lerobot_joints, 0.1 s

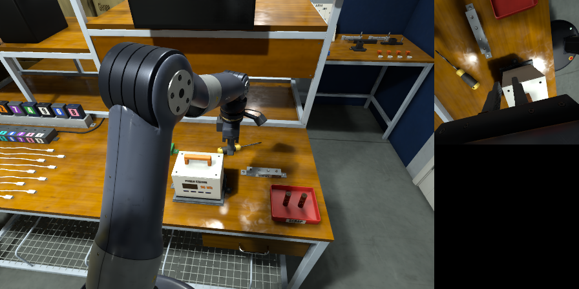R joints 18 38 74 0 69 -109, 536 -149 183, -1 1 -100, -100 -1 1, 24. Torso joints 575. Base. Camera -9 -187 710, 72 11 -68, 13 -99 -3
{"j1.pos": 17.6, "j2.pos": 38.2, "j3.pos": 73.8, "j4.pos": 0.5, "j5.pos": 68.9, "j6.pos": -108.5, "grip.pos": 22, "t1.pos": 575.3, "forward.pos": 0.0, "left.pos": 0.0, "turn_left.pos": 0.0}

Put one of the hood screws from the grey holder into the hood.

{"j1.pos": 21.4, "j2.pos": 44.0, "j3.pos": 68.9, "j4.pos": 0.4, "j5.pos": 68.1, "j6.pos": -112.2, "grip.pos": 22, "t1.pos": 575.3, "forward.pos": -0.1, "left.pos": 0.0, "turn_left.pos": 0.0}
